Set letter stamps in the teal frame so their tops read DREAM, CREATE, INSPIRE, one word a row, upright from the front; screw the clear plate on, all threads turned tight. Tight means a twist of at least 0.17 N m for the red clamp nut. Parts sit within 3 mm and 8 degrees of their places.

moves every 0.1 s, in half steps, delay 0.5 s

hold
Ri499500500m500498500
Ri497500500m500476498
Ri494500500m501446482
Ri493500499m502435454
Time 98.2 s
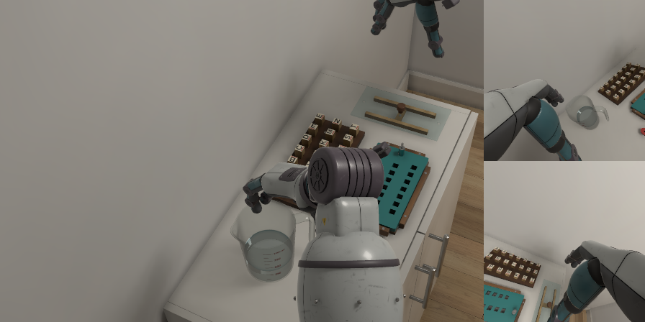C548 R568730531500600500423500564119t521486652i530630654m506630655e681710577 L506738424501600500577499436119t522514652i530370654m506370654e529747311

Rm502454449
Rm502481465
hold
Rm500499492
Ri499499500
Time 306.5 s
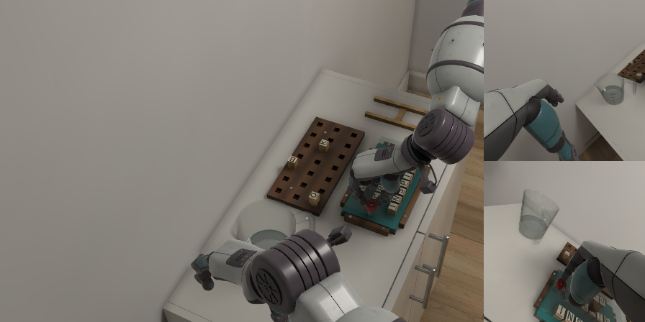C548 R546790471498600500408498538006t514539653i524576654m509555588e630708558 L486731382501600499577499436119t522514652i530370654m506370654e571710277

Rt494509500i506492499
Rt503510499i499491498
Rt508511499i494489497
Rt510506500i494492498
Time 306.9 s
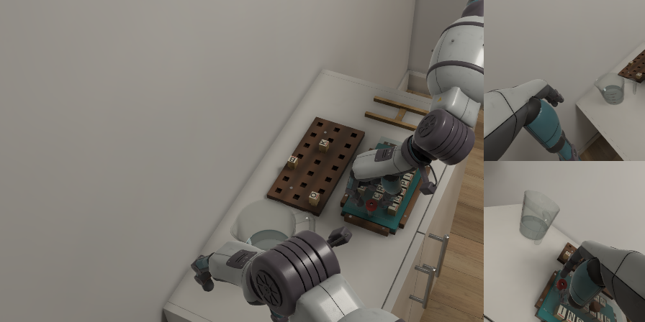C548 R546790470498600500408498539012t513535653i531581655m509555588e629708558 L486731382501600499577499436119t522514652i530370654m506370654e571710277

Ri495494498
Rt509504500i496495498
Rt510504499i495495498
Rt512504498i495495497
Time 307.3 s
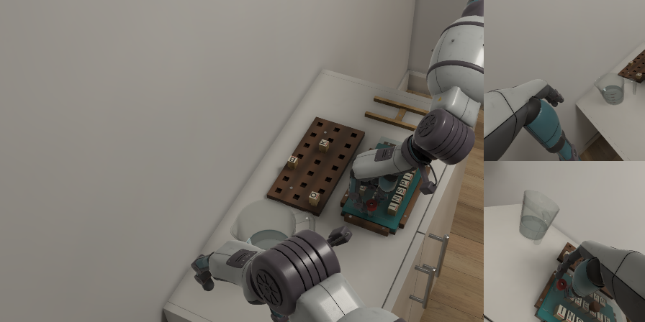C548 R546790470498600500408498539000t506547653i539570654m509555588e629708558 L486731382501600499577499436119t522514652i530370654m506370654e571710277

Rt513504498i494495497
Rt514505498i494494497
Rt514507498i493494497
Rt514508498
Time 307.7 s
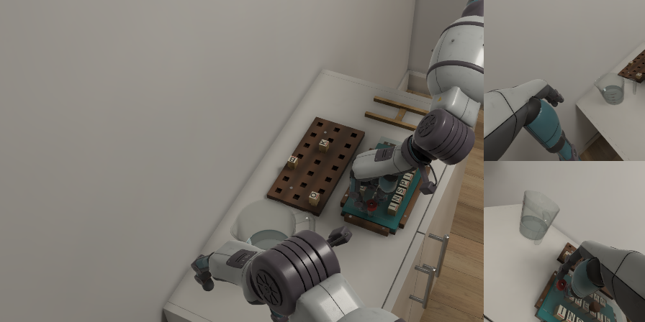C548 R546790470498600500408498539000t507546653i536571654m509555588e629708558 L486731382501600499577499436119t522514652i530370654m506370654e571710277

Rt509498501i496503501
Rt508496501i498504501
Rt506495500i499506500
Rt500496500i502504500
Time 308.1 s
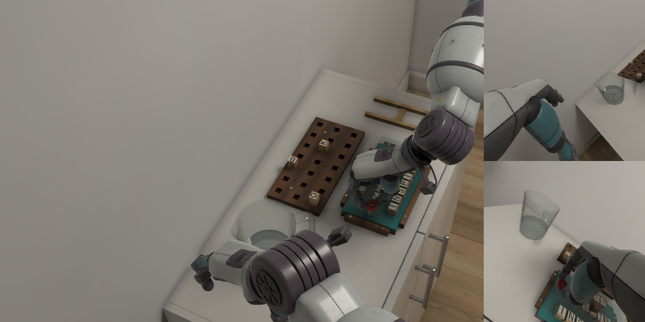C548 R546790470498600500408498538003t511541652i529575654m509555588e630709558 L486731382501600499577499436119t522514652i530370654m506370654e571710277

Rt493500500i508501500
Rt486505500i513495500
Rt485509500i514492500
Rt490509500i508491500
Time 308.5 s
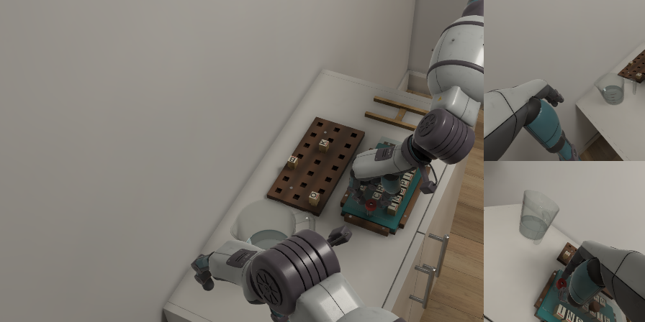C548 R546790470498600500408498538010t519537653i524579655m509555588e630708558 L486731382501600499577499436119t522514652i530370654m506370654e571710277

Rt500509500i501491499
Rt507510499i495490497
Rt510510499i494490497
Rt509505500i495493498
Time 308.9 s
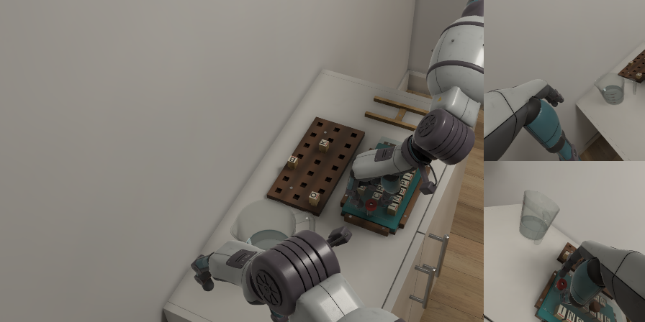C548 R546790470498600500408498539010t509537653i535579655m509555588e629708558 L486731382501600499577499436119t522514652i530370654m506370654e571710277

Rt509504500
Rt510504499i495494497
Rt511504499i494494497
Rt512504499i493495497
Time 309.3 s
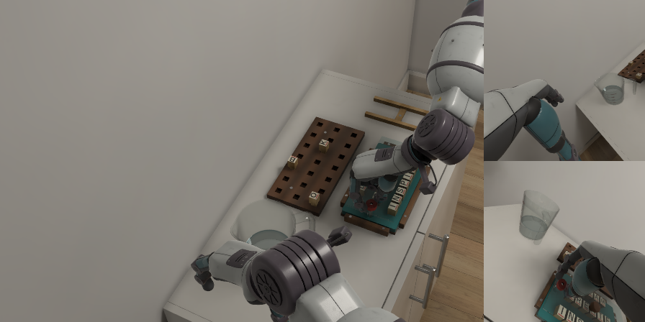C548 R546790470498600500408498539000t506547653i538570654m509555588e629708558 L486731382501600499577499436119t522514652i530370654m506370654e571710277

Rt514504498i494495497
Rt515504498i495494497
Rt515505499i495493498
Rt515505499i497493498
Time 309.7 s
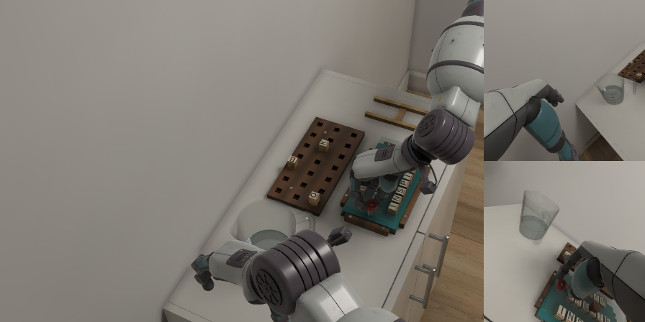C548 R546790470498600500408498539000t507546653i535572655m509555588e630708558 L486731382501600499577499436119t522514652i530370654m506370654e571710277

Rt511503500i499495499
Rt509496501i500503500
Rt508490502i499509501
Rt508490502
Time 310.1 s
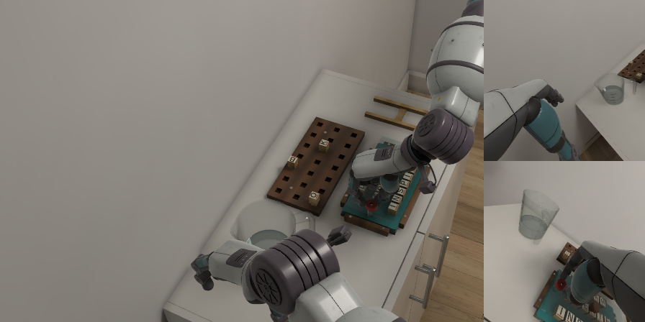C548 R546790471498600500408498539000t511544651i527574654m509555588e630709558 L486731382501600499577499436119t522514652i530370654m506370654e571710277

hold
hold
hold
hold
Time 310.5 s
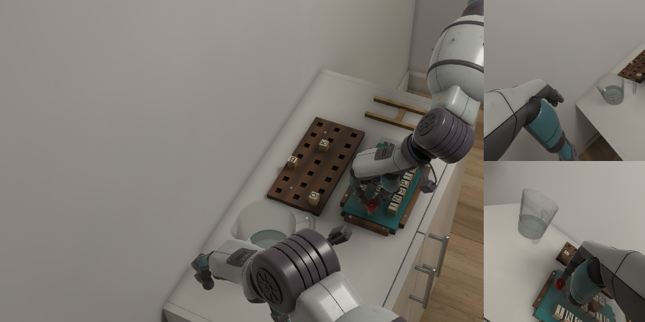C548 R546790471498600500408498539004t513541652i525575654m509555588e630709558 L486731382501600499577499436119t522514652i530370654m506370654e571710277

Rm500500502
Rt501500500i499501500m500500503
hold
R500498500t501498500i499502500m500500502
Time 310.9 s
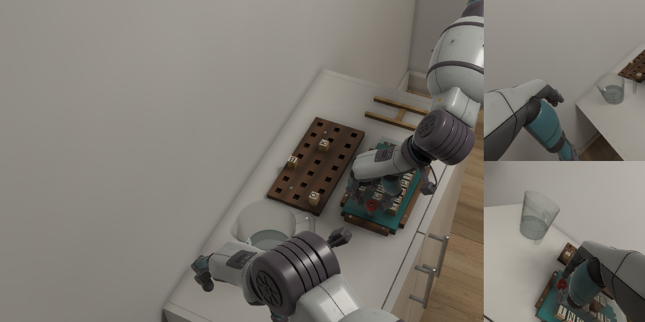C548 R546790470498600500408498539015t520534653i524582655m509555588e629708558 L486731382501600499577499436119t522514652i530370654m506370654e571710277

R500488500t500496500i499503500m500500502
R499476495
R495466481500502500500i500502500m500499502
R487464459e469472467
R479478431502502501500e441474446
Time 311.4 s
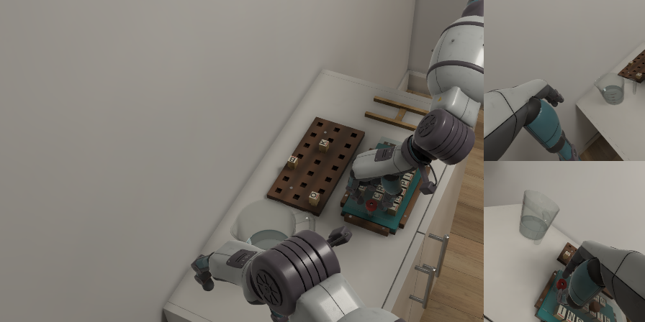C548 R546790470498600500408498539015t521533653i523583655m509555590e629708558 L486731382501600499577499436119t522514652i530370654m506370654e571710277

R471492408502504501500e420486428
R470500398500504500500e414494418
R470500398500504500500
R471500401500504500500
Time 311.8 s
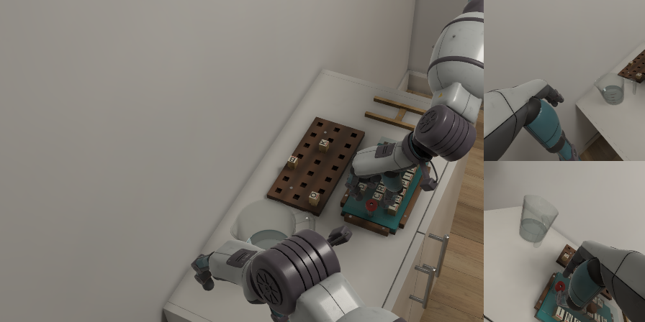C548 R545785469498600500408498539020t521530654i522586655m509555592e629706557 L486731382501600499577499436119t522514652i530370654m506370654e571710277

R469500400500504500500e428504410
R469500400501504503500e430532415
R471508405501504503500e431582428 Le503498499
R478532424499504502500e444594443
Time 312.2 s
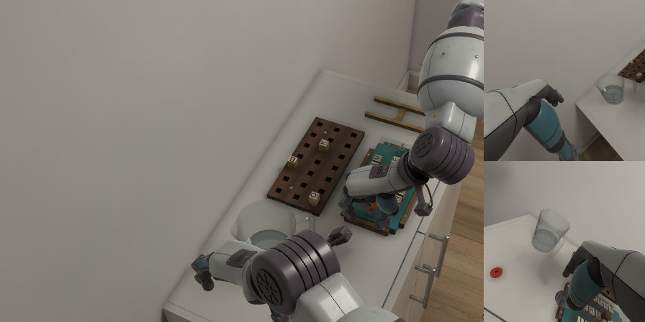C548 R540782451498600500409498541020t521530653i523586655m509554593e614702543 L486731382501600499577499436119t522514652i530370654m506370654e571710277

R484552449e461574456
R490556473e478568478
R499552490e488576493
R500538500
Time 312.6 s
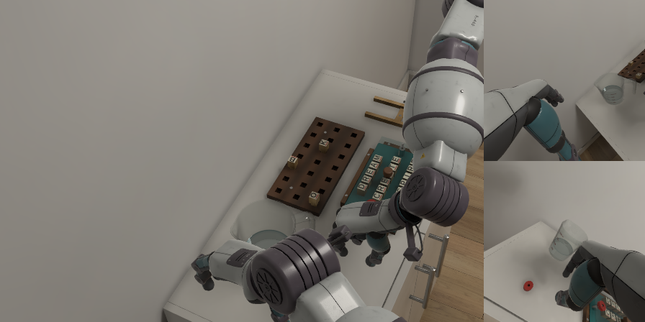C548 R534782429498600501410498544020t521530653i523586655m509554593e598705524 L486731382501600499577499436119t522514652i530370654m506370654e571709277

R500526500500502500500
R500512500e498520499
R501506498e499526502
Re501518503
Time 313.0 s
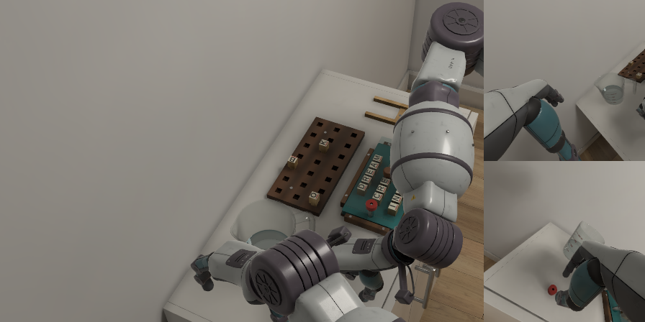C548 R530791417498600501411498546020t521530653i523586655m509554593e588723515 L486731382501600499577499436119t522514652i530370654m506370654e571709277

hold
hold
hold
R500502500
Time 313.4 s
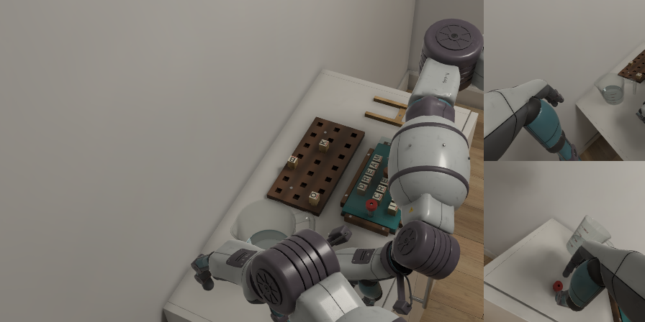C548 R530797417497600501412497547020t521530653i523586655m509554593e588731514 L486731382501600499577499436119t522514652i530370654m506370654e571709277

R497506501499498502500
R496508500
R497510501
R500510500
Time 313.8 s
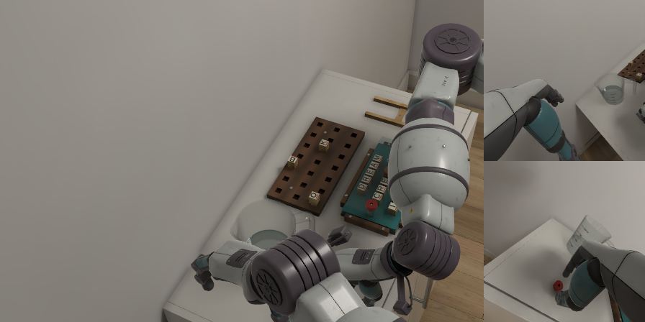C548 R530797417497600501412497547020t521530653i523586655m509554593e588733515 L486731382501600499577499436119t522514652i530370654m506370654e571709277

R500510500e500518500
R500510500e500530500
R500510500e500534500
R500510500e502532501
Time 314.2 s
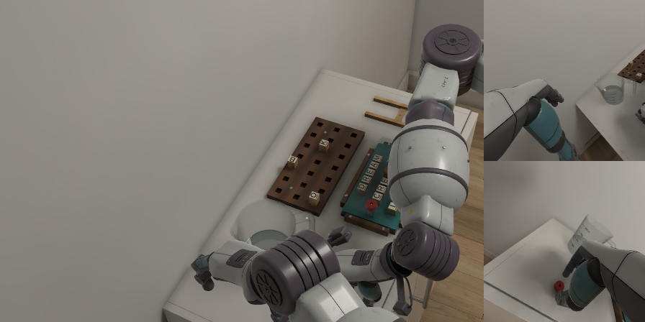C548 R529798417497600500411497546020t521530653i523586655m509554593e588734515 L486731382501600499577499436119t522514652i530370654m506370654e571709277

R500510500
R500510500
R500500500 L500500500
hold
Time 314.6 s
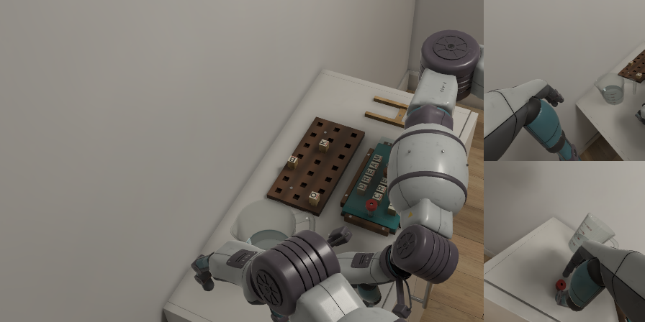C548 R529801417497600500411497546020t521530653i523586655m509554593e588738515 L486731382501600499577499436119t522514652i530370654m506370654e571709277

hold
hold
hold
Rt501500500
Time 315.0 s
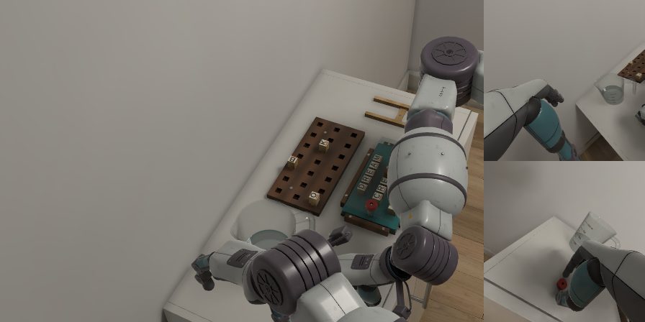C548 R529802417497600500411497546019t521530653i523586655m509554593e588742515 L486731382501600499577499436119t522514652i530370654m506370654e571709277

Rt501503500i500497500
Rt500507500i500494500
Rt500510500i501491500
Rt500505500i501494500
Rt500505500i501494500
Rt500502499i500497499
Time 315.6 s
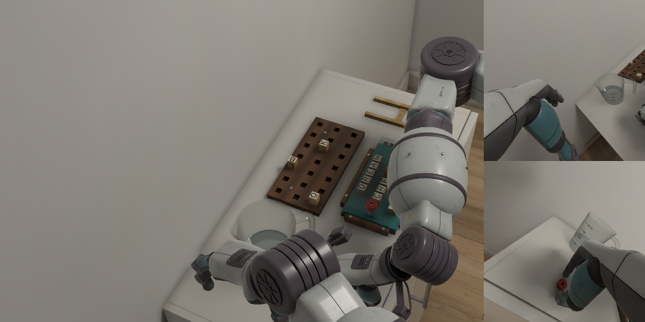C548 R529802417497600500411497546020t521530653i523586655m509554593e588742515 L486731382501600499577499436119t522514652i530370654m506370654e571709277

Rt501506498i501494498m500500497
Rt501509497i501492497m500499496
R500498500i501492498m500499496
R500488500t501509498i501492498m500500496
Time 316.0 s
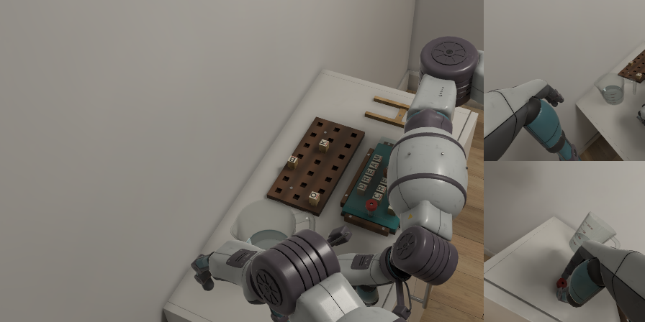C548 R529802417497600500411497546009t521537654i524579655m509554593e588742515 L486731382501600499577499436119t522514652i530370654m506370654e571709277

R500472500m500500496
R502450501m500500496
R503430507500498500500i501491498m500500496e504450509
R511416525e515408525
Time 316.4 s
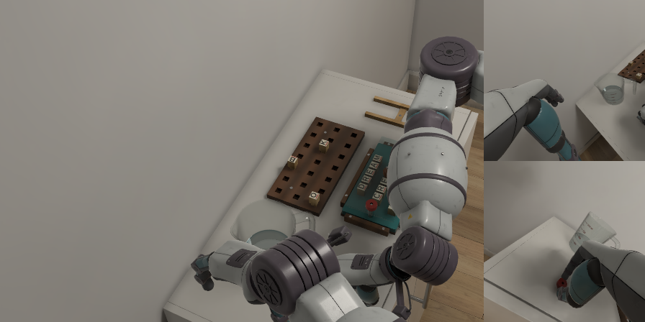C548 R529802417497600500411497546007t521538653i524577655m509554590e588742515 L486731382501600499577499436119t522514652i530370654m506370654e571709277

R519418546500498500500m500500496e532378543
R529448571e550404568
R538480593500498500500e563456589
R540500604499496497500m500501498e569496595
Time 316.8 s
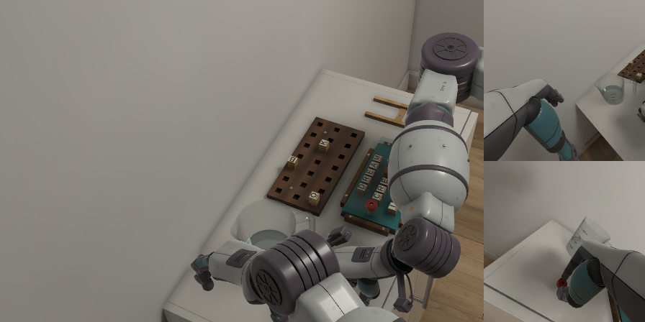C548 R529794417497600500411497546007t521538653i524577655m509554585e588739515 L486731382501600499577499436119t522514652i530370654m506370654e571709277

R540502604e574500594
R541500602e579502590
R542500600500498500500e586506587
R541500602e592506584
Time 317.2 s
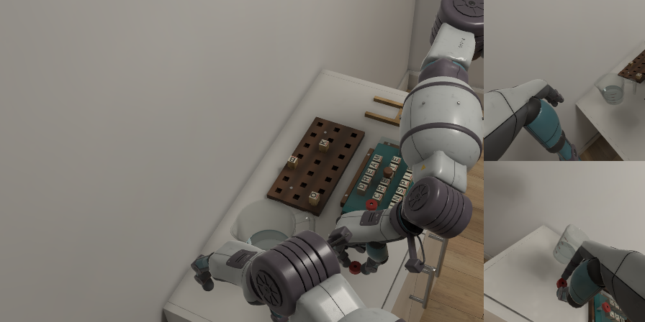C548 R534780428496600500411496545007t521538653i523577655m509554581e594719524 L486731382501600500577499436119t522514652i530370654m506370654e571709277

R541500602501498498500e596520581
R541500602501498498500e601530577
R540500601501498498500e607520571
R540502601501498498500e614510566
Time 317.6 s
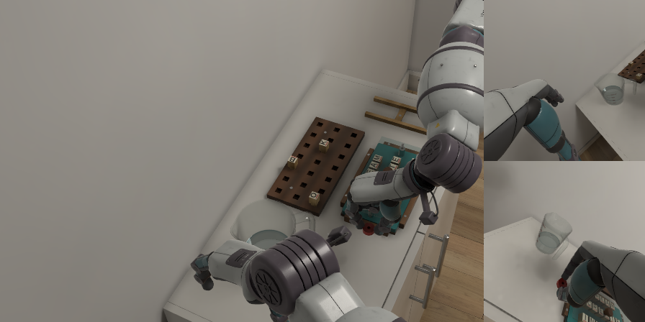C548 R543780451496600500410497543007t521538653i523577655m509555579e611718545 L486731382501600500577499436119t522514652i530370654m506370654e571709277

R540500601500498500500e619510558
R542500600500498500500e622510550
R542500600501498498500e623508544
R538502595e615510534
